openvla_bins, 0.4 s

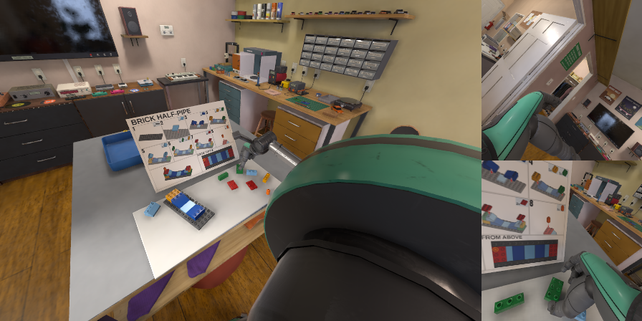R 1 7 790, -37 73 57, 1 -61 79, 41, tips 15 9 125, 15 85 126, 6 44 74, -10 41 66, -21 39 59. L -488 254 -148, -31 -58 75, 92 2 40, 96, tips 15 12 123, 21 -106 124, 4 -106 125, -13 -107 122, -28 -104 102. Base. Head -51 36. Camera 553, 4 -79 -62

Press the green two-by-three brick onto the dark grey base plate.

127 135 133 130 129 127 108 128 128 128 128 128 128 128 128 128 128 128 128 128 128 128 128 128 128 128 128 128 255 128 128 128 128 128 128 128 128 128 128 128 128 128 128 128 128 128 128 128 128
